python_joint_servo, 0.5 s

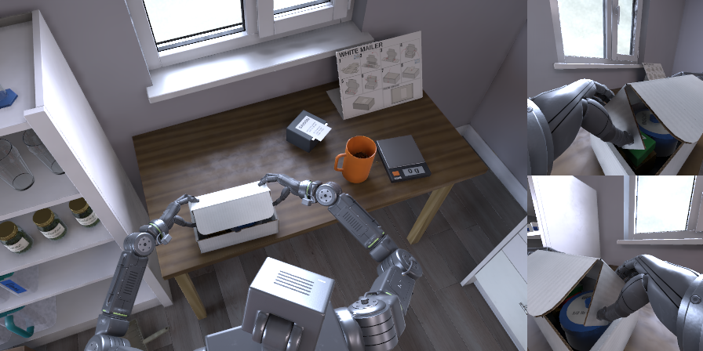R joints 34 41 -32 95 95 -38 2, 581 -115 141, 5 80 -60, 89 24 39, 63, tips 12 1 105, 17 77 105, 3 77 106, -10 78 102, -23 77 91. L joints 33 43 -32 97 92 -36 6, 577 119 142, 7 -80 -60, -90 21 -38, 63, tips 12 -1 105, 18 -76 105, 4 -78 105, -10 -79 102, -23 -78 90. Torso joints 638. Base. Camera -112 46 1261, 56 -12 -82, -26 -96 -3
right.servo_j([0.594, 0.712, -0.561, 1.649, 1.655, -0.658, 0.040])
right.gripper.move(0.063)
right.move_thumb(0.012, 0.001, 0.105)
right.move_index(0.017, 0.077, 0.105)
right.move_middle(0.003, 0.077, 0.106)
right.move_ring(-0.010, 0.078, 0.102)
right.move_little(-0.023, 0.077, 0.091)
left.servo_j([0.575, 0.743, -0.565, 1.692, 1.613, -0.621, 0.107])
left.gripper.move(0.063)
left.move_thumb(0.012, -0.001, 0.105)
left.move_index(0.018, -0.076, 0.105)
left.move_middle(0.004, -0.078, 0.105)
left.move_ring(-0.010, -0.079, 0.102)
left.move_little(-0.023, -0.078, 0.090)
torso.move(0.638)
base.move(0.000, 0.000, 0.000)

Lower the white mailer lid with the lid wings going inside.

right.servo_j([0.593, 0.710, -0.562, 1.645, 1.656, -0.659, 0.038])
right.gripper.move(0.038)
right.move_thumb(0.013, 0.019, 0.105)
right.move_index(0.017, 0.067, 0.105)
right.move_middle(0.004, 0.072, 0.105)
right.move_ring(-0.011, 0.075, 0.102)
right.move_little(-0.023, 0.073, 0.092)
left.servo_j([0.573, 0.742, -0.567, 1.689, 1.612, -0.623, 0.105])
left.gripper.move(0.035)
left.move_thumb(0.013, -0.016, 0.105)
left.move_index(0.017, -0.066, 0.105)
left.move_middle(0.004, -0.072, 0.105)
left.move_ring(-0.010, -0.077, 0.102)
left.move_little(-0.023, -0.070, 0.091)
